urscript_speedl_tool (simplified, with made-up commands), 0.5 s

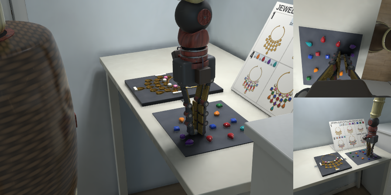R 95 439 831, 0 100 0, -89 0 -45, 11. Camera 1246, -2 39 92, 100 6 0

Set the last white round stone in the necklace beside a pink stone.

speedl(in_tool([-0.028, -0.010, -0.058, 0.00, 0.00, 0.03]), a=5)
rq_move(255)
